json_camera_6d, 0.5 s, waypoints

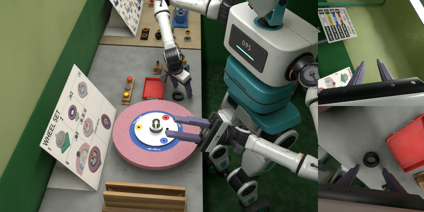R 116 -75 1586, 23 52 82, -65 -54 53, 89. L 43 61 975, -88 -16 -45, 39 -80 -47, 45. Base. Camera 1102, 1 -70 -71
{"right": {"position": [0.116, -0.075, 1.586], "rotation": [-0.721, 0.660, -0.210, -0.652, -0.545, 0.527], "gripper": 0.089}, "left": {"position": [0.043, 0.061, 0.975], "rotation": [0.280, 0.582, -0.764, 0.385, -0.797, -0.465], "gripper": 0.045}, "base": [0.000, 0.000, 0.000]}

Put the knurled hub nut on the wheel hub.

{"right": {"position": [0.093, -0.052, 1.571], "rotation": [-0.880, 0.336, -0.336, -0.475, -0.629, 0.615], "gripper": 0.089}, "left": {"position": [0.043, 0.062, 0.975], "rotation": [0.281, 0.582, -0.763, 0.385, -0.797, -0.466], "gripper": 0.045}, "base": [0.000, 0.000, 0.000]}
